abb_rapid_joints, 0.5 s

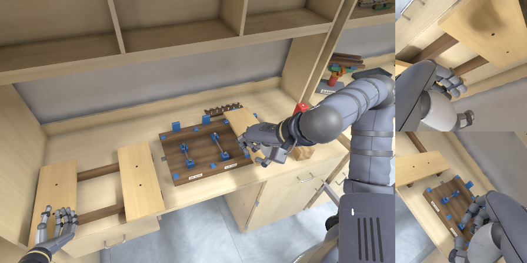R joints 146 35 -87 116 -70 95 -98, 360 -81 1135, 0 0 -100, 100 0 0, 10, tips 18 29 106, 18 65 108, 6 43 74, -10 40 66, -22 39 59. L joints 113 64 -125 75 -18 34 -54, 703 393 960, 87 -47 17, -3 29 96, 30, tips 15 -24 124, 21 -69 125, 4 -69 125, -13 -70 122, -27 -72 109. Torso joints 533. Base. Camera 194 279 1624, 50 -47 -72, -68 -73 1
T_ROB_R: MoveAbsJ [145.6,35.3,-87.3,116.2,-70.4,95.0,-97.8], vmax, fine, tool0;
T_ROB_R: g_MoveTo 10.2;
T_ROB_R: Set_thumb [17.5,29.1,106.3];
T_ROB_R: Set_index [17.7,65.2,107.8];
T_ROB_R: Set_middle [6.2,43.3,74.2];
T_ROB_R: Set_ring [-9.8,39.9,66.1];
T_ROB_R: Set_little [-21.7,39.1,59.4];
T_ROB_L: MoveAbsJ [113.4,64.5,-125.5,74.9,-17.8,33.7,-53.7], vmax, fine, tool0;
T_ROB_L: g_MoveTo 29.5;
T_ROB_L: Set_thumb [15.0,-24.4,124.2];
T_ROB_L: Set_index [20.9,-68.9,125.0];
T_ROB_L: Set_middle [4.2,-68.9,125.3];
T_ROB_L: Set_ring [-12.7,-70.3,121.9];
T_ROB_L: Set_little [-27.3,-71.8,109.3];
Set_torso [532.6];
Set_base [0.0,0.0,0.0];

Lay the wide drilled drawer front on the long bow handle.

T_ROB_R: MoveAbsJ [145.6,35.4,-87.3,116.5,-70.5,94.9,-97.6], vmax, fine, tool0;
T_ROB_R: g_MoveTo 10.0;
T_ROB_R: Set_thumb [17.5,29.2,106.3];
T_ROB_R: Set_index [17.7,65.3,107.8];
T_ROB_R: Set_middle [6.1,43.3,74.3];
T_ROB_R: Set_ring [-9.9,39.8,66.0];
T_ROB_R: Set_little [-21.2,39.0,59.0];
T_ROB_L: MoveAbsJ [107.5,67.7,-124.0,71.7,-46.2,39.2,-40.9], vmax, fine, tool0;
T_ROB_L: g_MoveTo 29.6;
T_ROB_L: Set_thumb [15.2,-25.1,124.2];
T_ROB_L: Set_ring [-12.8,-70.3,121.9];
T_ROB_L: Set_little [-27.3,-71.7,109.3];
Set_torso [534.2];
